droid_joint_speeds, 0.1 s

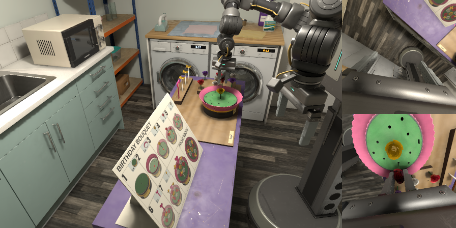R joints 113 28 -119 115 -71 12 -74, 468 -236 154, -4 -10 -99, 92 -38 0, 23. L joints -33 139 39 101 -75 37 136, 486 405 348, 0 0 -100, 0 -100 0, 110. Torso joints 803. Camera 831 872 739, -7 -82 -57, -99 11 -4

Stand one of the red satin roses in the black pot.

[-0.23, -0.01, -0.06, -0.06, 0.08, -0.23, -0.03, 0.81, 0.00, 0.00, 0.00, 0.00, 0.00, 0.00, 0.01, 0.00, 0.000]
